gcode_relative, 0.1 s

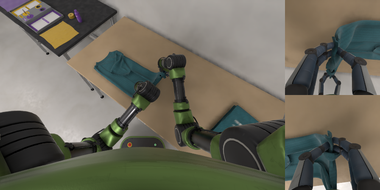R 575 -157 164, 19 -22 -96, -65 -76 5, 3, tips 0 -14 144, 12 6 147, -12 7 146. L 417 -26 164, 19 -23 -96, 65 76 -5, 0, tips 0 14 144, 12 -4 146, -12 -1 146. Base. Head 0 66. Camera 92 -1 879, 40 0 -91, 0 -100 0

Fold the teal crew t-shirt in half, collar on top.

T1 G91 G1 X5.8 Y6.0 Z8.1 A-1.2 B-0.8 C0.0 S0.0
T2 G91 G1 X5.2 Y6.2 Z8.9 A-0.7 B-0.3 C-0.5 S0.0
